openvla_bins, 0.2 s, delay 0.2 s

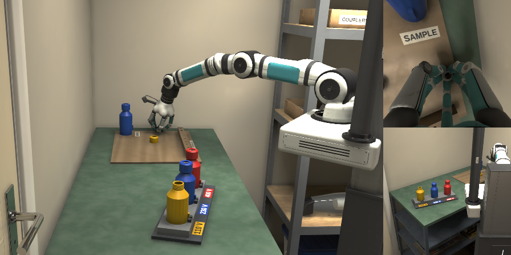R -160 1 1976, -31 82 49, 85 0 53, 21, tips 0 -18 146, 18 -6 146, 11 15 147, -11 15 146, -17 -6 146. Base. Camera 581, 4 -96 -27

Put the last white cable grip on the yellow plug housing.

134 128 93 125 122 121 9 128 128 128 128 128 128 128 128 128 128 128 128 128 128 128 128 128 128
